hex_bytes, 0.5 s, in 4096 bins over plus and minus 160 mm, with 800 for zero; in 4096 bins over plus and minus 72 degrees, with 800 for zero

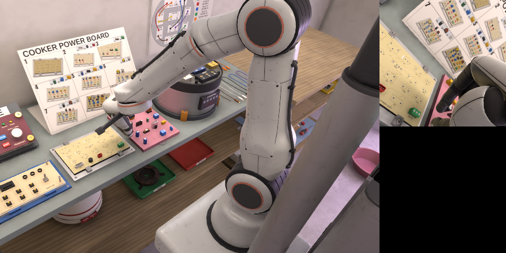R -117 713 799, 25 94 22, -65 -1 76, 2, tips 21 50 177, 23 83 178, 10 63 96, -14 58 87, -31 57 79. Base. Camera 780, 9 64 77, 99 -15 0

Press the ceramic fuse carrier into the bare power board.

4228B195D7CB8B8812FFF8008008008008008007FB7FA8478037E98428007FF81E800800800
